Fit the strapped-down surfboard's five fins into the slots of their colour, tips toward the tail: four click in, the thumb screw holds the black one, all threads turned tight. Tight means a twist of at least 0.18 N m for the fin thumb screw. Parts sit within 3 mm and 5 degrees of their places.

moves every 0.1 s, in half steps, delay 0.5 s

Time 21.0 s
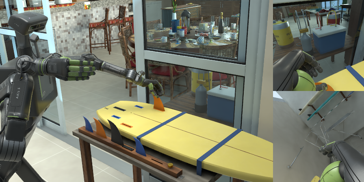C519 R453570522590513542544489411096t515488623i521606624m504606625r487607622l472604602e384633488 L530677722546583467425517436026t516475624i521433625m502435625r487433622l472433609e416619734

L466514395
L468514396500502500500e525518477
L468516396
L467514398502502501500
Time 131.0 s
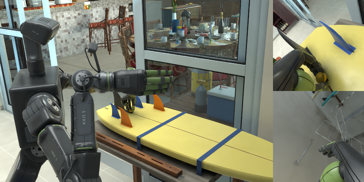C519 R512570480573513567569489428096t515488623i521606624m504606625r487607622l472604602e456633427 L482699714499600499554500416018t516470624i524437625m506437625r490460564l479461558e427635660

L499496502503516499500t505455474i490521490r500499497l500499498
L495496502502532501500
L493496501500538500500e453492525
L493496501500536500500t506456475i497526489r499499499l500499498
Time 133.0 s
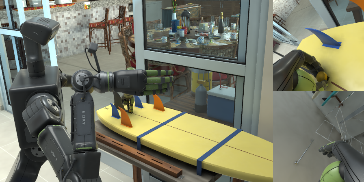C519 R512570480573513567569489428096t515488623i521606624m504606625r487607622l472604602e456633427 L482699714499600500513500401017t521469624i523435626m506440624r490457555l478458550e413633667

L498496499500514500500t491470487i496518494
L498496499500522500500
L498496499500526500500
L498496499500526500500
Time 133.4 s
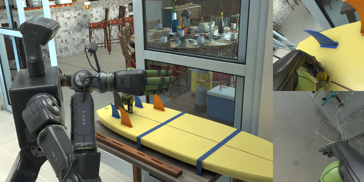C519 R512570480573513567569489428096t515488623i521606624m504606625r487607622l472604602e456633427 L482699714500600500506500400017t520469624i524436626m505440624r490457555l478458551e410632668

hold
L500496500500506500500
Lt499473488i497520492
Lt509482494i497520492
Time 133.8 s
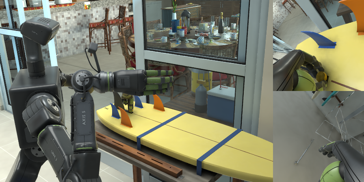C519 R512570480573513567569489428096t515488623i521606624m504606625r487607622l472604602e456633427 L482699714500600500498500400017t519469624i524436626m505439624r490457555l478458551e409632669

L497496496500500500500t515486495i497517494m500511495
L496498494t515488496
Lt514487495
Lt513487495i496515494m499513494
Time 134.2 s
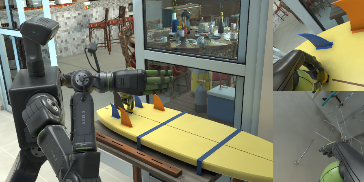C519 R511570480573513567569489428096t515488623i521606624m504606625r487607622l472604602e456633427 L481699714499600500487500401007t503461620i524436626m505442624r490457555l478458551e406630669

hold
L502502487t511495499i498510496m499509496r500500502l501500501
L505502482497502501500t507515505i500496499m499495499r500501504l501501504
Lt507532507i501484501m500483501r500502508l501502507
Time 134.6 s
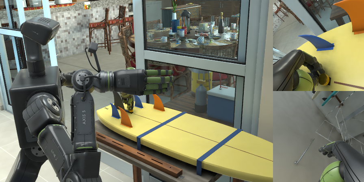C519 R512570481573514567569489428096t515488623i521606624m504606625r487607622l472604602e456633427 L481698716499600501487501401000t505450617i524441625m506443624r490457555l478458551e406630670

L506500483t504537507i501482501m500482501r500502505l500502504
Lt506542507i500485500
L506508488498500499500t511536504i500494500r500500502l500500502
Lt507512501m500499500r500500502
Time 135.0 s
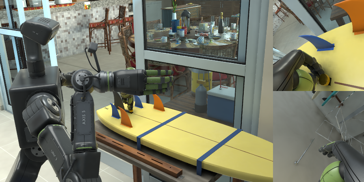C519 R512570481573514567569489428096t515488623i521606624m504606625r487607622l472604602e456633427 L481698716499600501487501401000t506448617i523442625m507442625r490457556l478458551e406630670

Lt502497501r500500502l501500502
Lt499490501r500500502l501500501
L496494498l501500501
L496482498t499496500
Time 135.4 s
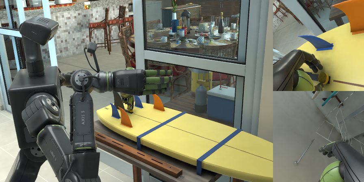C519 R511570480573513567569489428096t515488623i521606624m504606625r487607622l472604602e456633427 L482698714499600500486500401040t510479623i524425625m506424626r490459562l478461556e406630669

L498466499
L499442493501498498500
L498422486503494495500
L499414470507490490500
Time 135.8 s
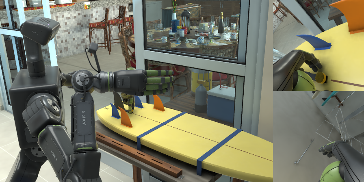C519 R512570480573513567569489428096t515488623i521606624m504606625r487607622l472604602e456633427 L482699714499600500486500401050t516488625i524423625m506423626r490459565l479461559e406631669

L500414457511486488500
L500420453512484486500
L501426454510484485500
L502440461508488488500
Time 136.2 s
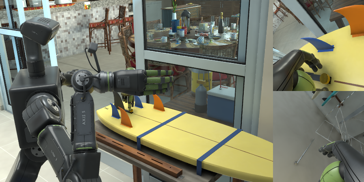C519 R512570480573513567569489428096t515488623i521606624m504606625r487607622l472604602e456633427 L482692714500600500487500401046t515483625i524423625m506423626r490459566l479461559e404628671

L500456473506492492500
L500476487502494496500
L500490496
L499498497500500500500
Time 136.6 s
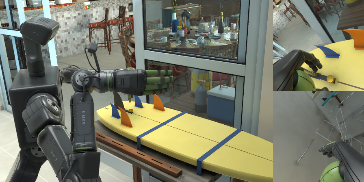C519 R511570480573513567569489428096t515488623i521606624m504606625r487607622l472604602e456633427 L482674706508599508497508400046t515483625i524423625m506423626r490459566l479461559e400623673

hold
hold
hold
hold
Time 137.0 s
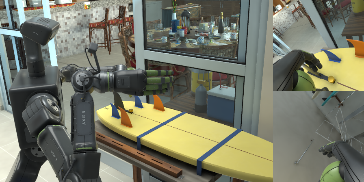C519 R512570480573513567569489428096t515488623i521606624m504606625r487607622l472604602e456633427 L483665701514598513505513401046t515483625i524423625m506423626r490459566l479461559e400622673

hold
hold
hold
hold
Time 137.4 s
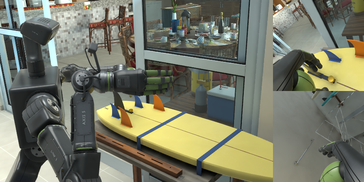C519 R512570480573513567569489428096t515488623i521606624m504606625r487607622l472604602e456633427 L483665700514598513505513401046t515483625i524423625m506423626r490459566l479461559e400622673

hold
hold
hold
hold
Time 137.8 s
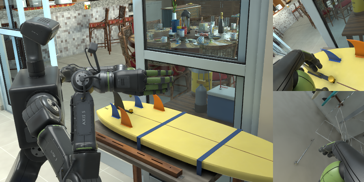C519 R512570480573513567569489428096t515488623i521606624m504606625r487607622l472604602e456633427 L483665700514598513505513401046t515483625i524423625m506423626r490459566l479461559e400622673

hold
hold
hold
hold
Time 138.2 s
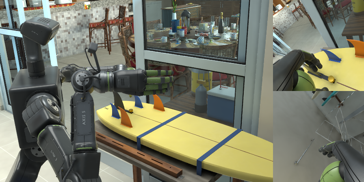C519 R512570480573513567569489428096t515488623i521606624m504606625r487607622l472604602e456633427 L483665700514598513505513401046t515483625i524423625m506423626r490459566l479461559e400622673

done
